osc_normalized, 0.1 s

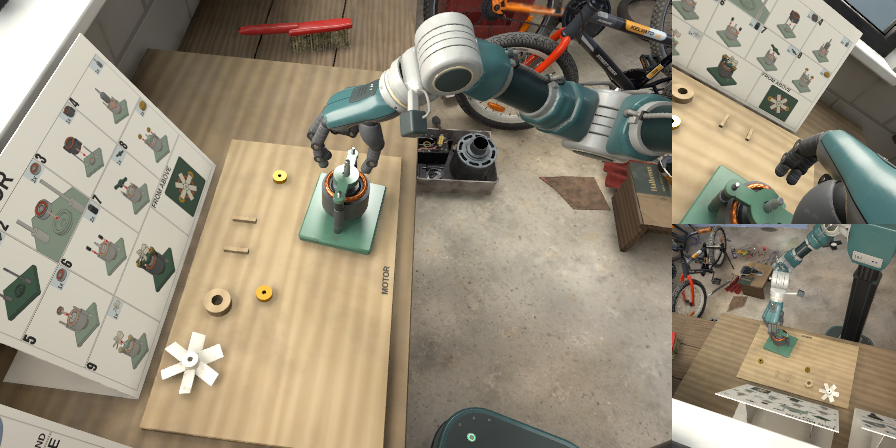R 524 -197 150, 1 6 -100, 99 12 2, 47, tips 15 16 125, 23 78 126, 6 77 125, -10 40 66, -21 39 59. Camera 365 280 721, 19 -53 -83, -93 -37 3

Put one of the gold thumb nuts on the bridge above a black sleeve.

[0.000, 0.000, 0.047, 0.000, 0.000, 0.000, 0.02, 0.000, 0.000, 0.000, 0.000, 0.000, 0.000, 0.000, 0.000, 0.000, 0.000, 0.000, 0.000, 0.000, 0.000, 0.000]
